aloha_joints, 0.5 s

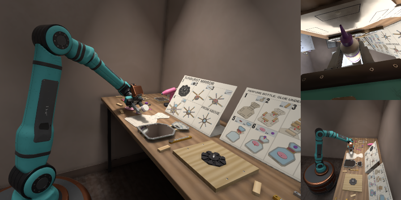R joints -22 9 116 -58 91 131, 638 25 63, 1 -91 -42, 100 1 0, 39. Base. Camera 68 -783 408, 60 76 -27, 79 -61 6
[-0.376, 0.163, 2.021, -1.010, 1.592, 2.279, 0.35, 0.000, 0.000, 0.000]

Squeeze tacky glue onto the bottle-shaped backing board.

[-0.352, 0.164, 2.058, -1.024, 1.556, 2.302, 0.00, 0.000, 0.000, 0.000]
